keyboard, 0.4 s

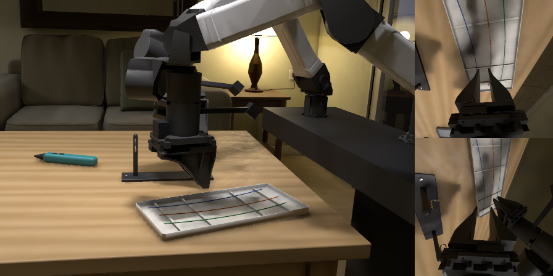R -2 215 868, 9 79 -60, 24 -60 -76, 28. L 3 268 761, -1 100 -1, 43 0 -90, 19. Camera 329, 1 24 97, 100 -4 0

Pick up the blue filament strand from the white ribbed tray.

R> a11 r17 w29 k4 e1 l4 L> a6 f19 w16 x1
